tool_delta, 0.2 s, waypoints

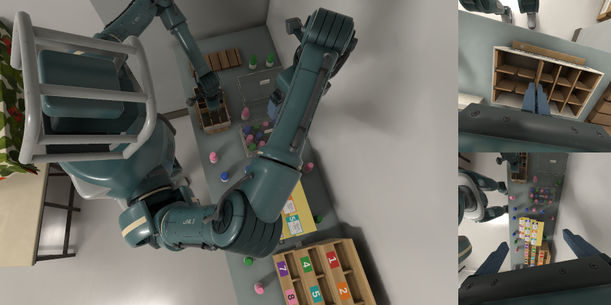R 141 574 285, -1 100 0, 84 1 54, 110. L -71 1119 519, 1 100 1, -27 0 96, 2. Base. Camera 1973, 0 96 28, 100 0 0

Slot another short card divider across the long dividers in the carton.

L500500518500500500498 B500500500
